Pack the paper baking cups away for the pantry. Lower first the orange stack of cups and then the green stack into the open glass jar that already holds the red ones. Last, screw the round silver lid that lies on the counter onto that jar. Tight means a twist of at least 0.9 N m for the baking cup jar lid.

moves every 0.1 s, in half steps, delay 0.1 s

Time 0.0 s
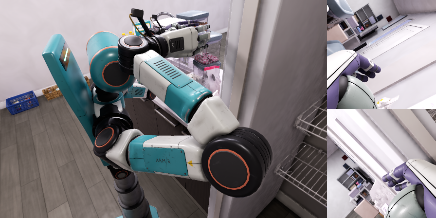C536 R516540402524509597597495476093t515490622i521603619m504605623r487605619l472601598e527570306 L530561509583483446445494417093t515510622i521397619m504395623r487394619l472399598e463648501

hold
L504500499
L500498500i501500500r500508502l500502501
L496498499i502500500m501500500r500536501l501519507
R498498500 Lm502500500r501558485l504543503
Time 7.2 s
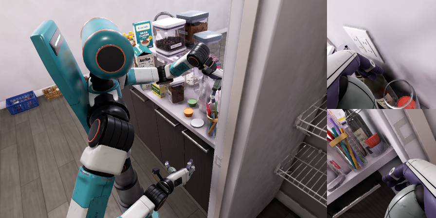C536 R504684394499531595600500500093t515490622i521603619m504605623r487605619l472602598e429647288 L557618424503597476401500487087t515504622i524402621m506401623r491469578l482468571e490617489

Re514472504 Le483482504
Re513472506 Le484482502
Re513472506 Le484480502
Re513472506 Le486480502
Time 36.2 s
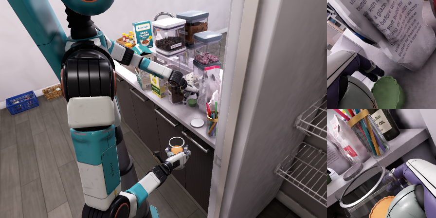C536 R502688419496530595600500504079t515503623i520601620m503593623r487595620l472592603e452628313 L531676507497600508406500465074t515497622i524409622m506408623r492468578l482468571e437593511

Lt500490500i500510500m500511500
Lt500490500i500511500m500511500
Lt500492500i500504500m500505500
Lt500502501m500501500
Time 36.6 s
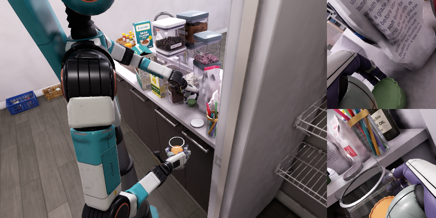C536 R502688419496530595600500504079t515503623i520601620m503593623r487595620l472592603e452628313 L531676507497600508406500465056t515489622i524419623m506418623r492468578l482468571e437593511

Lt500499500i499503500m500502500r500501498l501500499
Rt502546489m501483499 Lt500497500i499505500m500503499r500501496l501501496
Lt500495499l502501496
Lt500492499i500506500m500506499r500501496l502501496
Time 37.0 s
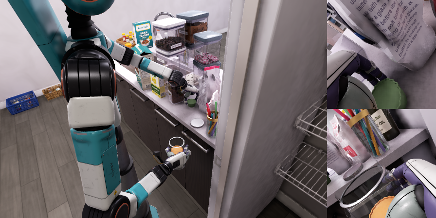C536 R502688419496530595600500504079t515503623i520601620m503593623r487595620l472592603e452628313 L531676507497600508406500465056t515490622i524420623m506419623r492469576l482468568e437593511

Lt500492499i500506500r500501496l502501496
Li500507500r500501496l501501496
Lt500494499r500501496l501501496
Li499506500r500501496
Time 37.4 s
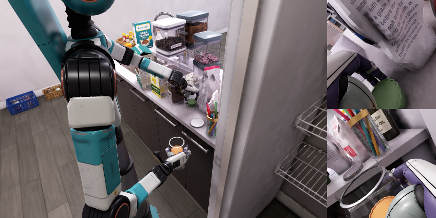C536 R502688419496530595600500504079t514503623i520601620m503593623r487595620l472592603e452628313 L531676507497600508406500465054t515489622i524420623m506420623r492470572l484470563e437593511

L499498496r500501496l500500498
hold
L500500498r500500496l500499499
L502500498
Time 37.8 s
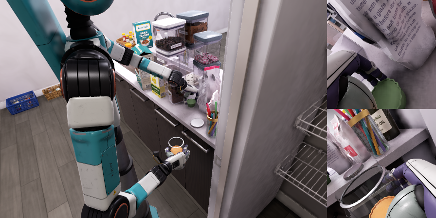C536 R501688419496530595600500504079t514503623i520601620m503593623r487595620l472592603e451628313 L531676507497600508406500465054t515489622i524420623m506420623r492471569l483470560e436593511

hold
hold
L498490500r500500497l501500500
L496480498
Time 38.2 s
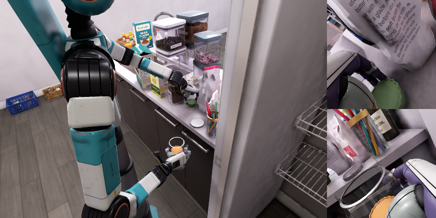C536 R502688419496530595600500504079t514503623i520601620m503593623r487595620l472592603e452628313 L531676506497600508406500465054t515489622i524420623m506420623r492471567l483469559e436593511

L490462497
L483448490
L466444480
L450450465e461466521
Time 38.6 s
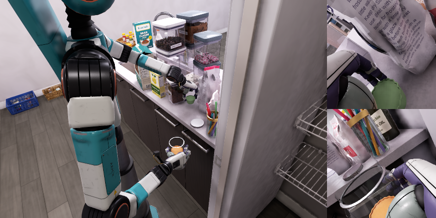C536 R502688419496530595600500504079t514503623i520601620m503593623r487595620l472592603e452628313 L527666504497600508406500465054t515489622i524420623m506420623r492471566l483469558e431588515

L433464455e455468519
L424478446e452476512
L423486438e457486507
L430488433500502500500e467490504
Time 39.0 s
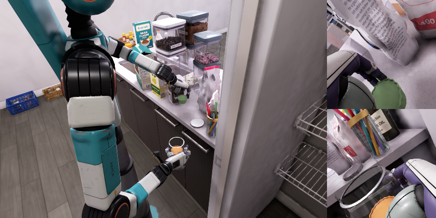C536 R502688419496530595600500504079t514503623i520601620m503593623r487595620l472592603e452628313 L512660492497600508406500465054t515489622i524420623m506420623r492471566l483469558e422583518

L448492421500504500500
L465496411500506500500
L480498401498508502500
L489498396500510502500
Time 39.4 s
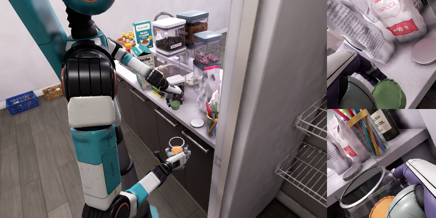C536 R502688419496530595600500504079t514503623i520601620m503593623r487595620l472592603e451628313 L503659473498600508405500469054t515489622i524420623m506420623r492471566l483469558e421587515

L493500394500510500500
L497500397500510500500
L495498397500510500500e542558457
L493500394500510500500e544558451
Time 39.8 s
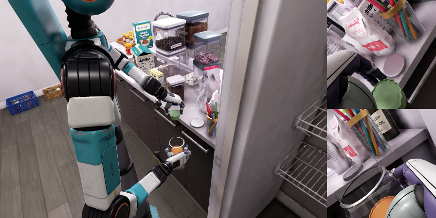C536 R502688419496530595600500504079t514503623i520601620m503593623r487595620l472592603e452628313 L502659453498600508403500476054t515489622i524420623m506420623r492471566l483469558e426598509

L495502393500510500500e544560441
L495502395500510500500e541558435
L496504403500510500500e536552436
L495504415500508500500e532542442
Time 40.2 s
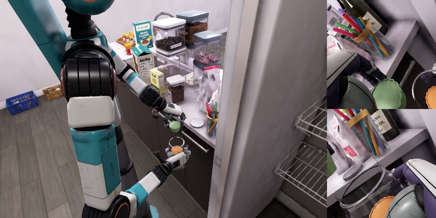C536 R502688419496530595600500504079t514503623i520601620m503593623r487595620l472592603e452628313 L502659430499600509401501483054t515489622i524420623m506420623r492471566l483469558e436611497

Rt504546489m501483499r500491501 L496504439498506500500
L497502461
L498502482
hold
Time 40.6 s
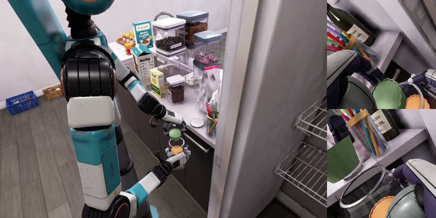C536 R502688419496530595600500504079t515503623i520601620m504593623r487595620l472592603e452628313 L501660418500600508401501487054t515489622i524420623m506420623r492471566l483469558e441618486

hold
hold
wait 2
L500498502
hold
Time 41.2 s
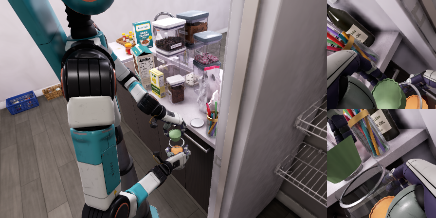C536 R502688419496530595600500504079t515503623i520601620m504593623r487595620l472592603e452628313 L501660418500600508401501487054t515489622i524420623m506420623r492471566l483469558e441618486

hold
L498500500502500500500
L500500500
hold
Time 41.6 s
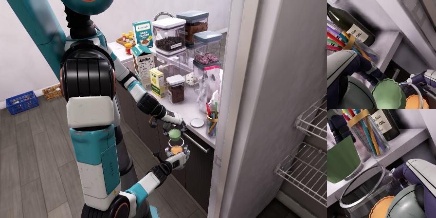C536 R501688419496530595600500504079t515503623i520601620m504593623r487595620l472592603e452628313 L501660418499600509401501487054t515489622i524420623m506420623r492471566l483469558e441618486

L502502500
L502508500
L502516500
L502524500
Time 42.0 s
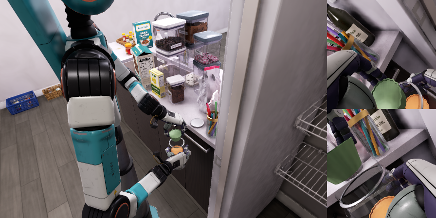C536 R502688419496530595600500504079t515503623i520601620m504593623r487595620l472592603e452628313 L502661418499600509401501487054t515489622i524420623m506420623r492471566l483469558e441618486

L502528502
L500526502
L500518502
L500512500t499495499i500504500m500503500
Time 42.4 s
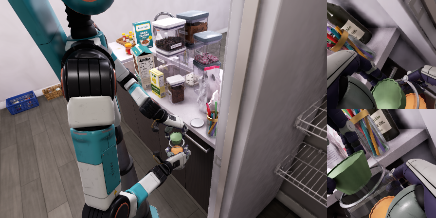C536 R502688419496530595600500504079t515503623i520601620m504593623r487595620l472592603e452628313 L502667419499600509401500487054t515489622i524420623m506420623r492471566l483469558e439619486

Lt500498500i500501500m500501500r500500499
Lt500501500i500499500m500499500r500500501l500500501
Lr499500500l499500500
Lt500501500i500499500m500499500r500500499l500500499
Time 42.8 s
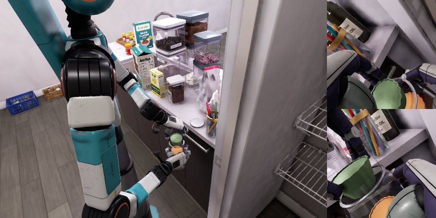C536 R502688419496530595600500504079t515503623i520601620m504593623r487595620l472592603e452628313 L502668419499600509401500487057t515490623i524419623m506418623r492471567l483469558e439619485

Lt500501500m500499500r500500499l501500500
Lt500503500i500497500m500497500l501500500
Lt500507499i500493500m500493500r500500503l500500502
Lt500505500i500493500m500493500l499500505
Lt500502500r499500503
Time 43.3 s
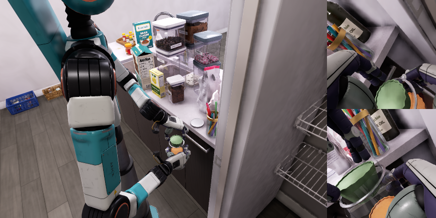C536 R502688419496530595600500504079t515503623i520601620m504593623r487595620l472592603e452628313 L502668419499600509401500487064t515494623i524415623m506415623r492471567l483469558e439619485

Lt500499500r499498506l500499509
Lr499498506
Li499499500r500498506l500499505
Lr500499503l500498504
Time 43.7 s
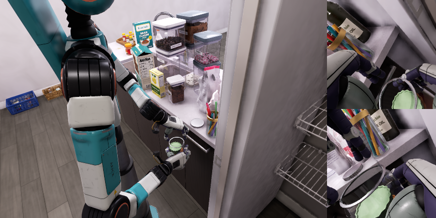C536 R502688419496530595600500504079t515503623i520601620m504593623r487595620l472592603e452628313 L502668419499600509401500487070t515495622i524411623m506410623r491469575l482469567e439619485

Lr500499502l500499502
Ll500499502
L500494500498496500500l500500502
L502486502498490500500
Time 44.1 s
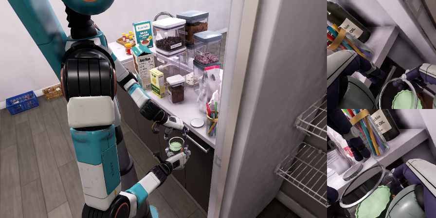C536 R502688419496530595600500504079t515503623i520601620m504593623r487595620l472592603e452628313 L502668419499600509401500486071t515495622i523410623m506410623r491468578l482468570e439619485

L507480511498480500500e506502497
L515478524496472498500t500501500i500498500m500498500
L527482540496468498500t500505500i500495499m500494500
L534490551496464499500t500508500i500492498m500491500
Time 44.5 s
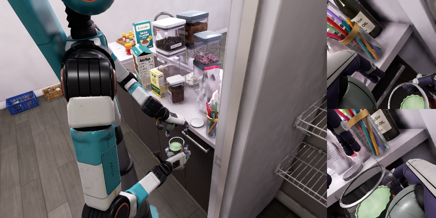C536 R502688419496530595600500504079t515503623i520601620m504593623r487595620l472592603e452628313 L506664424499600505406501467074t515497622i523408622m506408623r491468578l482468571e440619485

L541494560496462498500t500510500i500491498m500490500
L544498564496462498500
L544502566496464498500e509494505
L544506566496466498500e513494508
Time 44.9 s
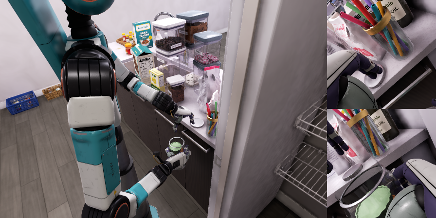C536 R502688419496530595600500504079t515503623i520601620m504593623r487595620l472592603e451628313 L514663435499600502417500444092t515506622i523400620m507399623r491468578l482468571e440619485

L550510569498472498500e513492508
L552514569498480500500e513490510
L548518565498488500500e513488512
L545526558e513490510
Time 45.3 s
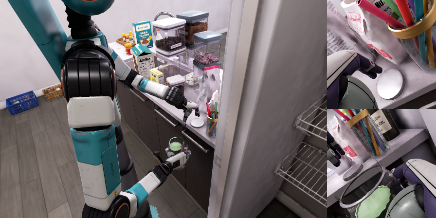C536 R502688419496530595600500504079t515503623i520601620m504593623r487595620l472592603e452628313 L526667452499600499429499429093t515507622i523399620m507398623r491468578l482468571e444616487

L539534545e509492505
L530536534e508496499
L518530518e504502497
L507522509e502504496
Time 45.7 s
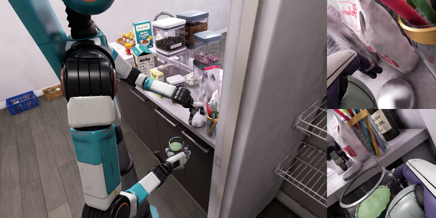C536 R502688419496530595600500504079t515503623i520601620m504593623r487595620l472592603e452628313 L533674460499600499430499429093t515507622i523399620m507398623r491468578l482468571e446616488

L502510502e500502498
L500502500
hold
hold
L498504500
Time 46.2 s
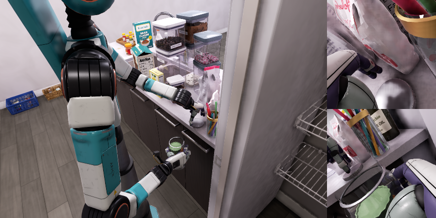C536 R502688419496530595600500504079t515503623i520601620m504593623r487595620l472592603e452628313 L533676461500600500429499429093t515507622i523399620m507398623r491468578l482468571e446616487

L498512500
L498518498
Rt502546489r501490501 L496522498502498498500
L496518499
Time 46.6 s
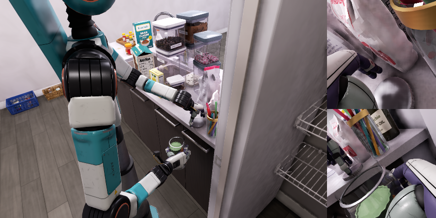C536 R502688419496530595600500504079t515503623i520601620m504593623r487595620l472592603e452628313 L533679461500600500430500429093t515507622i523399620m507398623r491468578l482468571e445617486

L500514500
L502508498
L500502498
hold
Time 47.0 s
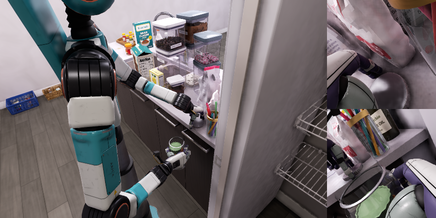C536 R502688419496530595600500504079t514503623i520601620m504593623r487595620l472592603e452628313 L533682460500600500430501429093t515507622i523399620m507398623r491468578l482468571e445618485

Lt500499500i500501501m500502500
Lt500496500i500504501m500505500
hold
Lt500496500i500504501m500505500
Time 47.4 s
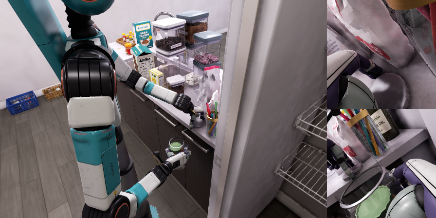C536 R502688419496530595600500504079t514503623i520601620m504593623r487595620l472592603e452628313 L533682460500600500430501429090t515506622i523401621m507400623r491468578l482468571e445618485

Lt500496500i500501501m500505500
Lt500496500m500505500
Lt500496500i500501501m500505500
Lt500496500i500504501m500505500
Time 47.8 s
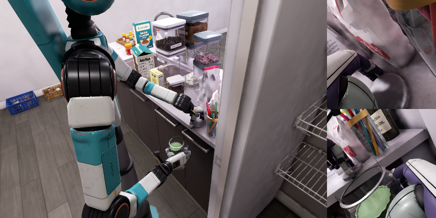C536 R502688419496530595600500504079t514503623i520601620m504593623r487595620l472592603e452628313 L533682460500600500430501429081t515501622i523404621m506406623r491468578l482468571e445618485

Lt500496500i500504501m500505500
Lt500498500i500505501m500501500
Lt500501500i500505501
Lm500499500
